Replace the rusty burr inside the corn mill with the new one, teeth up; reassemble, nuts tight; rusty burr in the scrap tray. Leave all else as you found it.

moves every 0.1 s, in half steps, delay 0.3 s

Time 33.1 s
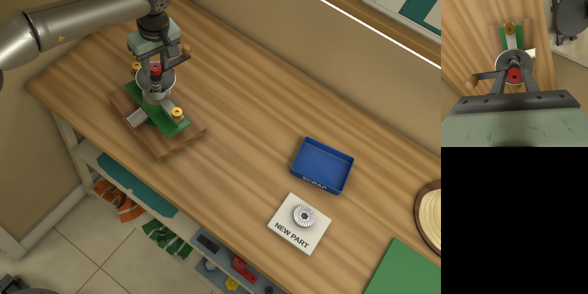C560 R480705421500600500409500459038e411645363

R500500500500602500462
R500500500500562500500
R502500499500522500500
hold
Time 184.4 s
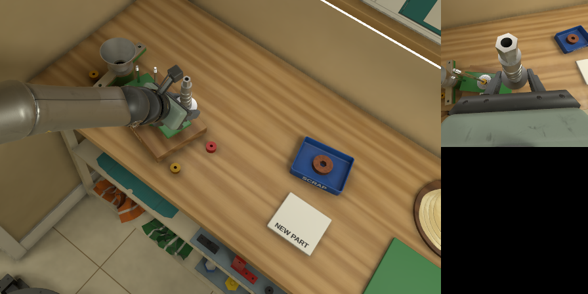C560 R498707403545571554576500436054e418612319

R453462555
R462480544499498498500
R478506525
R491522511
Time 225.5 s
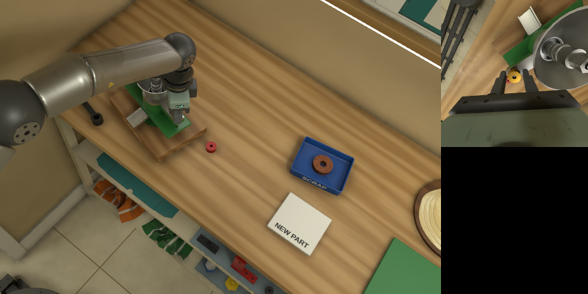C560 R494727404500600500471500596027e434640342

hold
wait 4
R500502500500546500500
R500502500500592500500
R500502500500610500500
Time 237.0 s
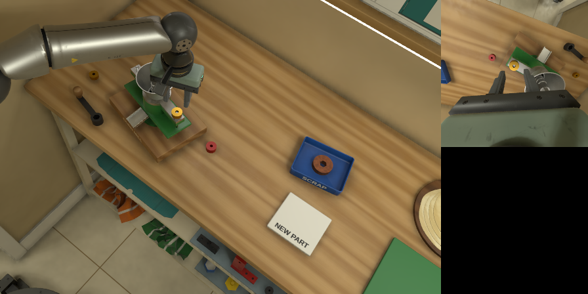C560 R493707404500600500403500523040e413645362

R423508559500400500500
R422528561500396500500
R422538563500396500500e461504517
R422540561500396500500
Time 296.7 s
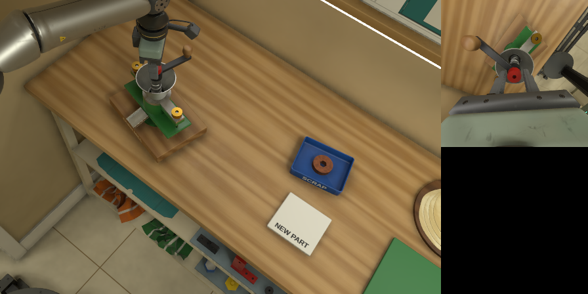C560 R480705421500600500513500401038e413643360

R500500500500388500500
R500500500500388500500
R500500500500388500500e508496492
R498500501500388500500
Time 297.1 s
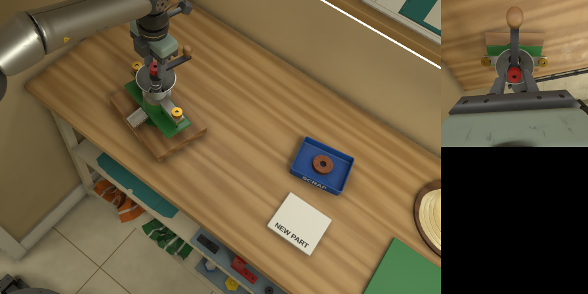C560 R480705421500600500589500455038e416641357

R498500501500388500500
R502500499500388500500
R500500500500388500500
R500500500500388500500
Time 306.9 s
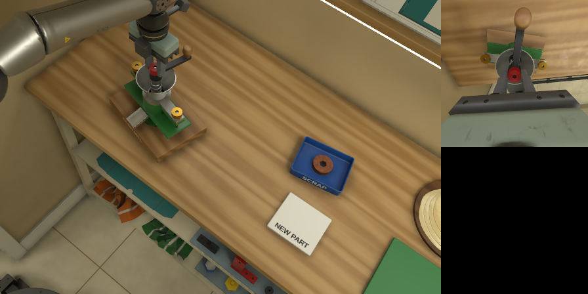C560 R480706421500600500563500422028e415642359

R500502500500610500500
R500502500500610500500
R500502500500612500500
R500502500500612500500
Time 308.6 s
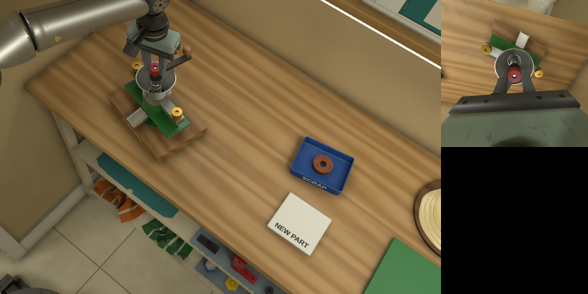C560 R480706421500600500406500535028e409649366

R500500500500474500500
R500500500500430500500
R500500500500400500500e503492495
R500500500500390500500
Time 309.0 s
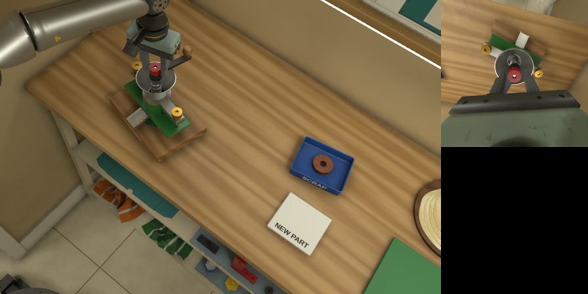C560 R480706421500600500406500533038e409649366

R498502501500388500500
R500500500500390500500
R500498500500390500500
R500500500500388500500
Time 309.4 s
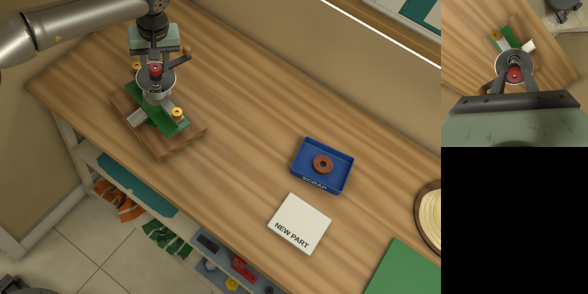C560 R480706421500600500408500460038e410646364

R500500500500388500500e508494492
R500500500500390500500
R500500500500390500500
R500498500500390500500
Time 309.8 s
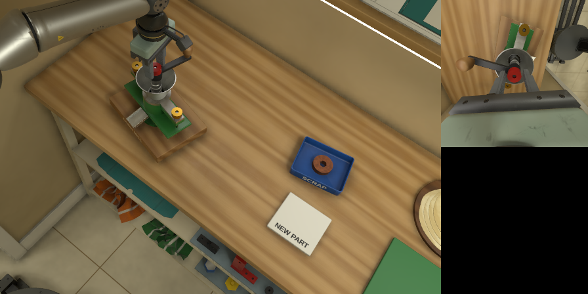C560 R480706421501600500470500405038e412644361

R500500500498390501500
R500502500498388501500
R500500500500388500500e508494492
R500500500500390500500
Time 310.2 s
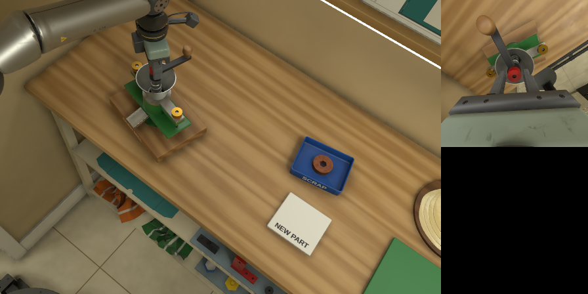C560 R480706421500600500550500414038e414642359

R500500500500390500500
R502500499500390500500
R499500498500388500500
R498500501500388500500
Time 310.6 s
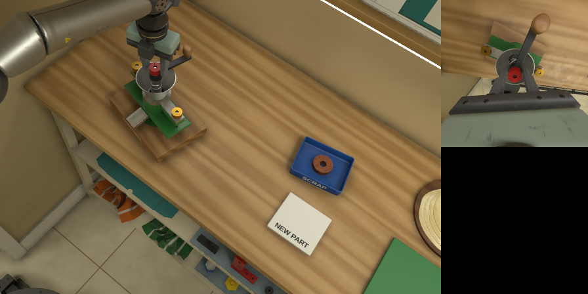C560 R480706421500600500600500491038e417641357

R500500500500390500500
R500500500500390500500e510498493
R500500500500390500500
R498498501500390500500
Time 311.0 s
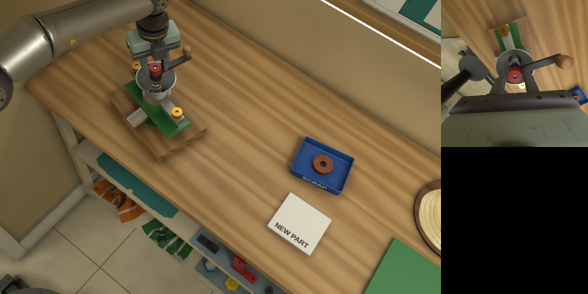C560 R480706421500600500579500561038e420639354

R500498500500390500500
R502500499500388500500
R500502500500414500462
R500500500500460500500
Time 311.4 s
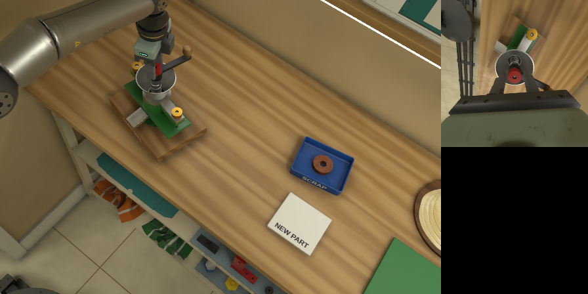C560 R480706421500600500507500600038e423639351

hold
R500500500
hold
hold
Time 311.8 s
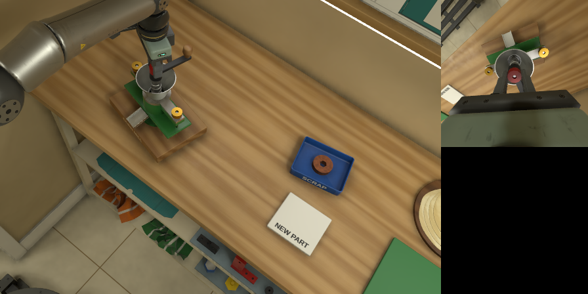C560 R480706421500600500458500591028e424639350

R500500500500548500500
R500500500500594500500e485502513
R500500500500608500500
R500500500500610500500
R500500500500610500500
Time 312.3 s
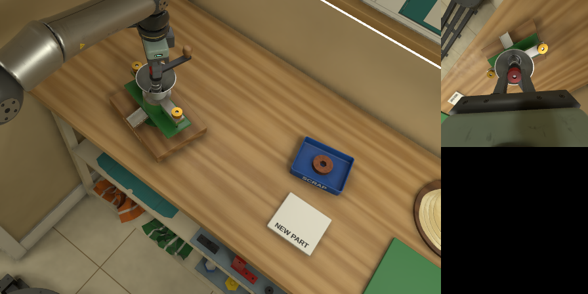C560 R480706421500600500503500600027e423639351

R500500500500612500500
R500500500500612500500
R499500498500610500500e482504516
R499500498500612500500
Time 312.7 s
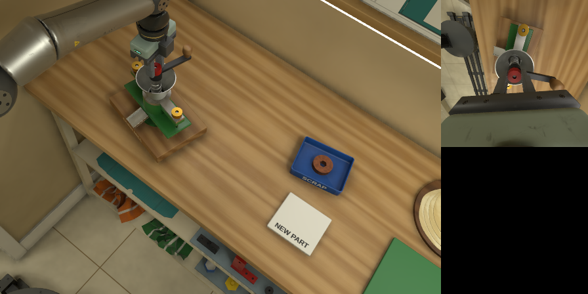C560 R480706421500600500570500572027e420640354

R499500498500612500500
R499500498500610500500
R499500498498610501500
R500500500498610501500
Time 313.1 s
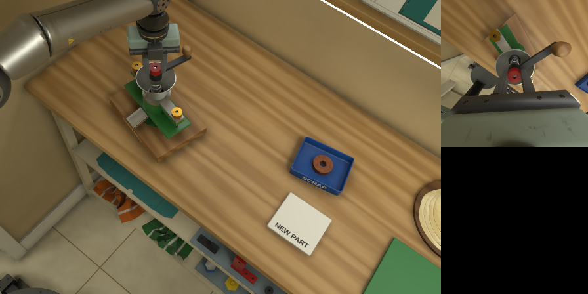C560 R480706421500600501600500495027e417641356

R500500500500610500500
R500500500500612500500
R500500500500612500500e486512516
R500500500500610500500
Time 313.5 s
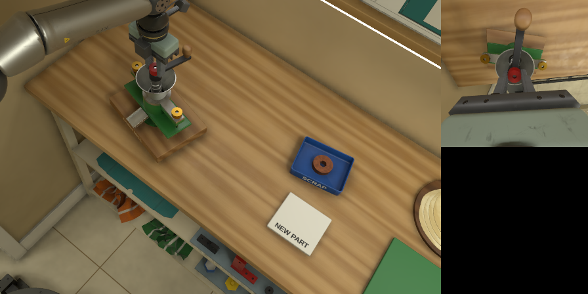C560 R480706421500600500563500423027e414642359

R500500500500612500500
R500500500500612500500
R500500500500610500500
R500500500500610500500
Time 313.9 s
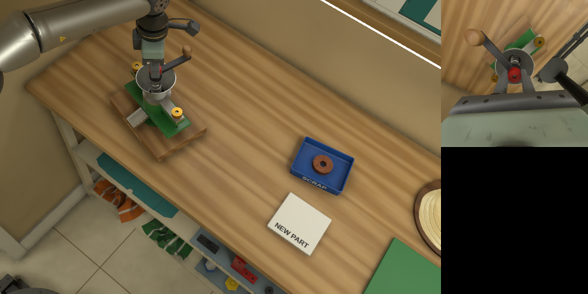C560 R480706421500600500484500401027e412644362

R500500500500612500500
R500500500500610500500e489514513
R500500500500610500500
R500500500500612500500
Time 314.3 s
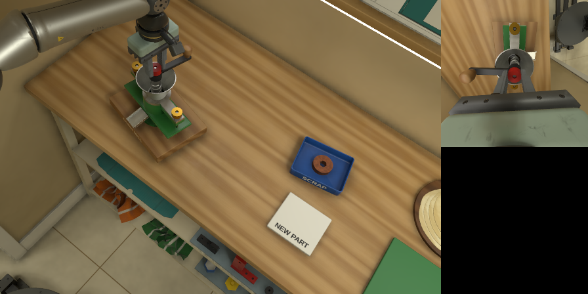C560 R480706421500600500415500447027e410646364

R500500500500604500500
R500500500500564500500
R500500500500522500500
hold
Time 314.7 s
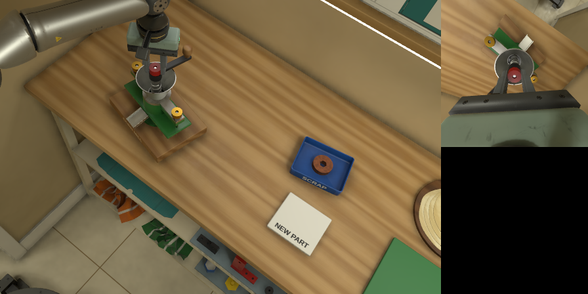C560 R480706421500600500403500526027e409649366

hold
R500500500500500500511
hold
hold
hold
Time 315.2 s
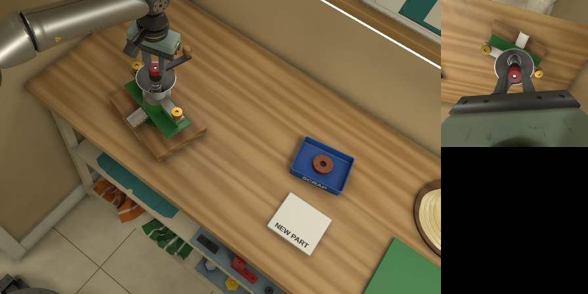C560 R480706421500600500406500535027e408649366

R500500500500474500500
R500500500500430500500
R500500500500400500500e502492493
R499500498500390500500
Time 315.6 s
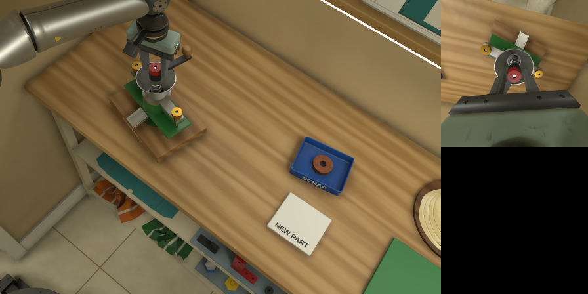C560 R480706421500600500406500533038e409649366

R498500501500388500500
R500498500500390500500
R500500500500390500500
R500502500500388500500e508492492
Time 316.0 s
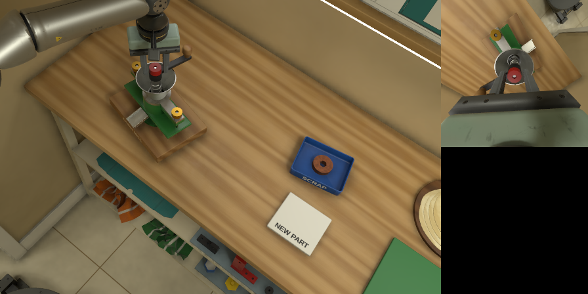C560 R480706421500600500408500460038e410646364

R500500500500390500500
R500500500500390500500
R502500499500390500500
R500500500500388500500
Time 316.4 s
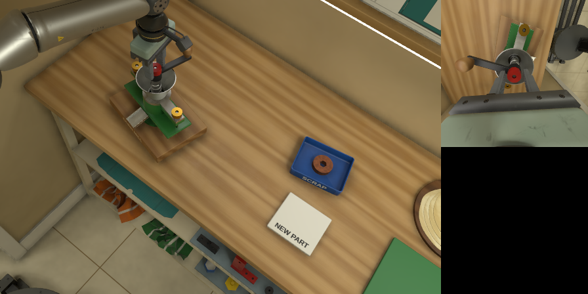C560 R480706421501600500469500405038e411644362

R500498500500388500500e509496493
R500500500498390501500
R498502501498390501500
R500500500500390500500
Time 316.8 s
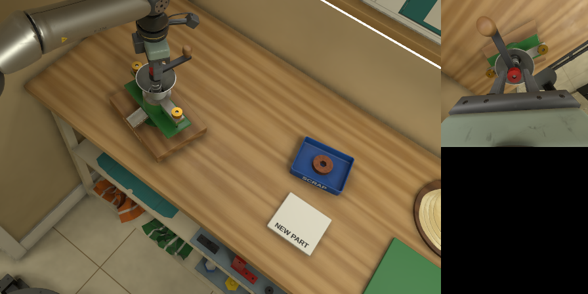C560 R480706421500600501551500414038e414642359

R500498500500388500500
R500500500500388500500
R500500500500390500500
R500500500500390500500
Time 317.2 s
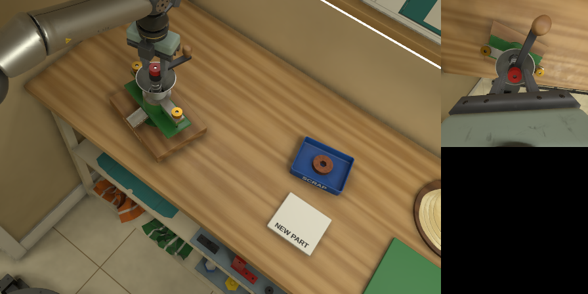C560 R480706421500600500598500481038e417641357

R500500500500390500500
R500500500500390500500e510496491
R500498500500388500500
R500500500500388500500
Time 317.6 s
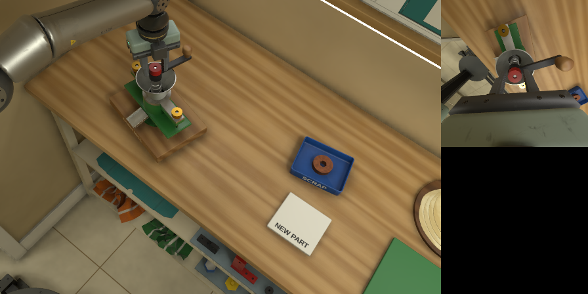C560 R480706421500600500580500561038e420640354

R500500500501390502500
R500500500501390502500
R500500500500414500462
R500500500500458500500
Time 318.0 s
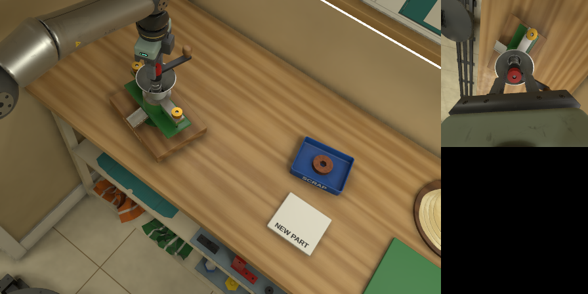C560 R480706421500600500507500600038e423639351

hold
hold
hold
hold
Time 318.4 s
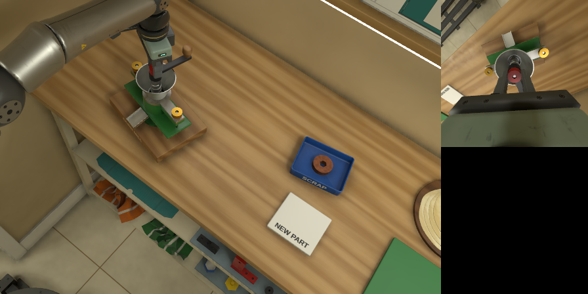C560 R480706421500600500458500591027e425639350

R500500500500544500500e488498508
R500500500500588500500
R500502500500604500500
R500502500500604500500
R500500500500604500500
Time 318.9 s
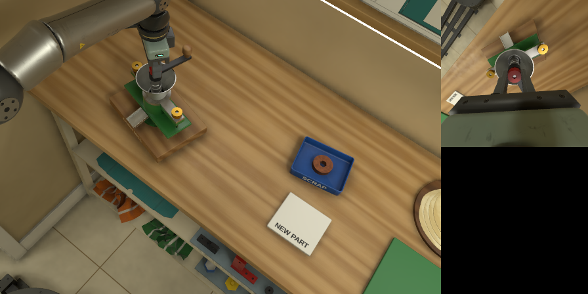C560 R480706421500600500490500600027e423639352

R500500500500604500500
R500500500500604500500
R499500498500604500500
R499500498500604500500e481504514
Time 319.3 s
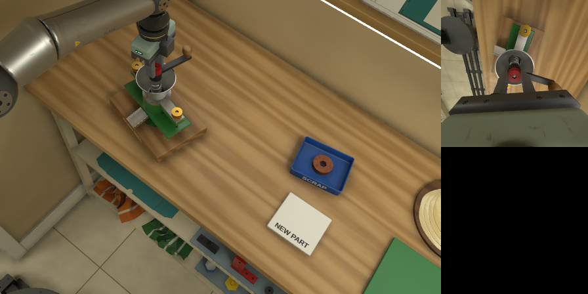C560 R480706421500600500571500570027e420640354

R499500498500604500500
R499500498499604498500
R499500498499604498500
R499502498500604500500
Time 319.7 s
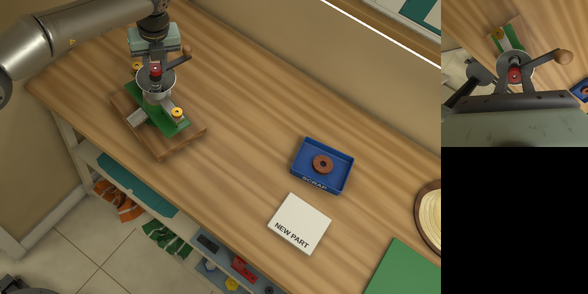C560 R480706421500600501600500508027e417641356

R499502498498604501500
R499500498498604501500
R498500499498604501500
R498500499498606501500
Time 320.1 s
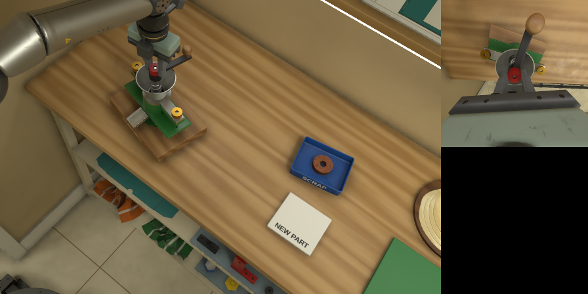C560 R480706421500600501576500435027e415642358

R498500499498602501500e485512514
R498500499498586501500
R498500499500570500500
R498500499500564500500
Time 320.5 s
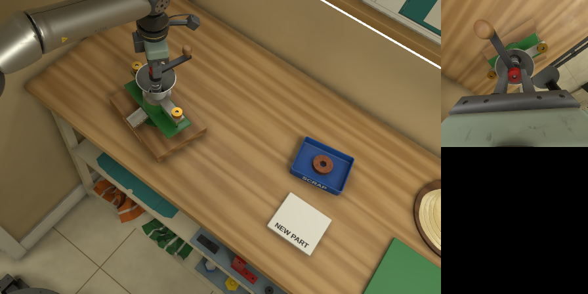C560 R480706421500600500507500400027e412643361

R498500501500564500500
R498500501500564500500
R498500501500564500500
R498500501501564502500
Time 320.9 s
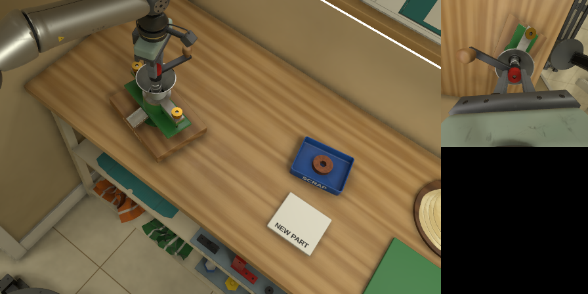C560 R480706421501600500457500410027e411645362

R498500501501560502500
R498500501500546500500
R500500500500498500500
hold
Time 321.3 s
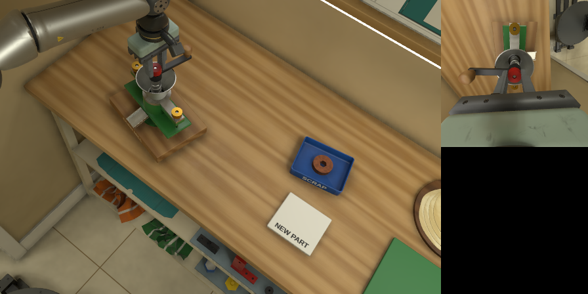C560 R480706421500600500419500442027e410646363

hold
hold
hold
R500500500500512500500
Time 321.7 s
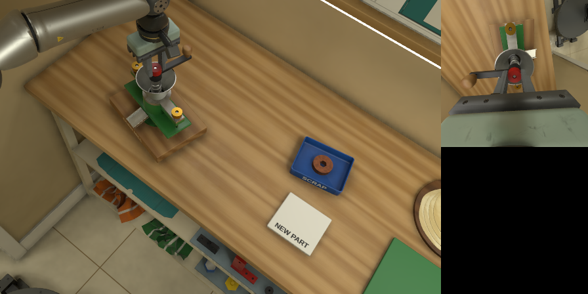C560 R480706421500600500421500439027e410646363

R500500500500524500500
R500500500500522500500
hold
hold
R500500500500506500519
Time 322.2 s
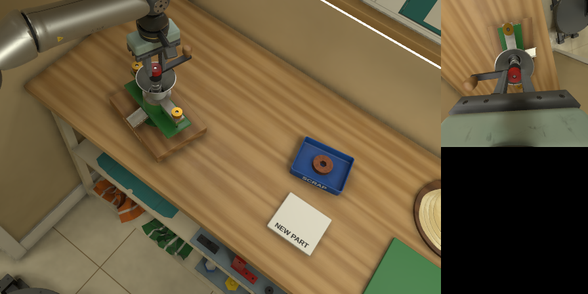C560 R480706421500600500415500447027e410646363

hold
hold
hold
hold
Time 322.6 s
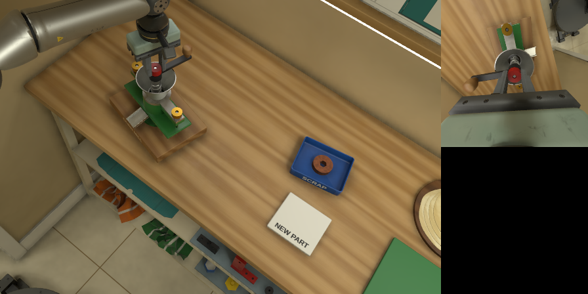C560 R480706421500600500414500448046e410646363

hold
R499472498500498500500
R497448497498492499503
R488448487492468494500
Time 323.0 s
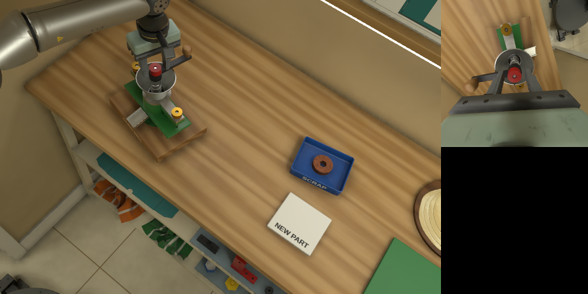C560 R480706421500600500414500449046e410646364

R479466479487438489504
R472488473485416483500
R471506471485406477504e410440484
R471516471488402472500e406432468
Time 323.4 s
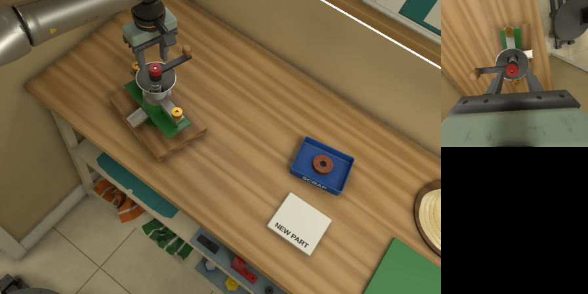C560 R478697418505600495429500429053e407641362

R470520473492400471504e419426448
R470532473498400471500e439424432
R469548478503402474503e467430426
R470574483506414478500
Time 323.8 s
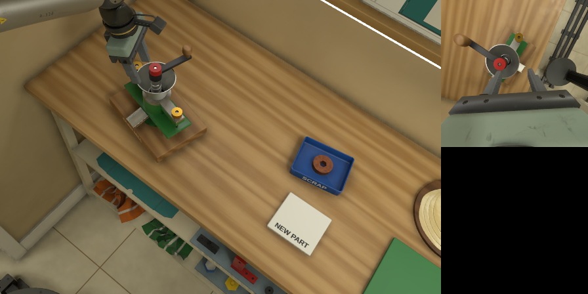C560 R471699412528596499496500400061e388626354

R475594486507432481500
R483604492505458488500
R493602496505480495500
R498584501
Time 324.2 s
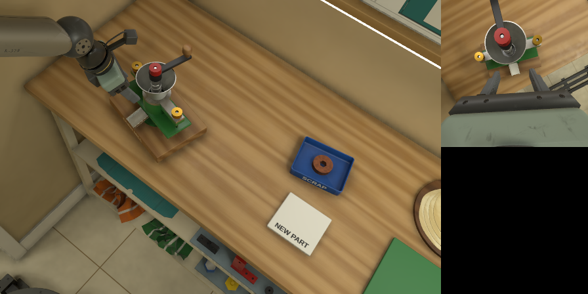C560 R465715408537590525557499418064e386615342

R500558500
R500532500
R502514499
hold
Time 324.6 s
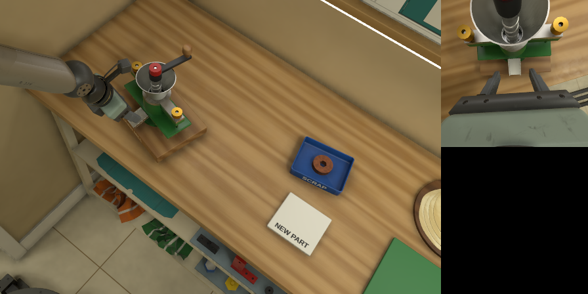C560 R464733408537588530564499423064e394619346

hold
hold
R506520507
R513542511501502502500
R518552514
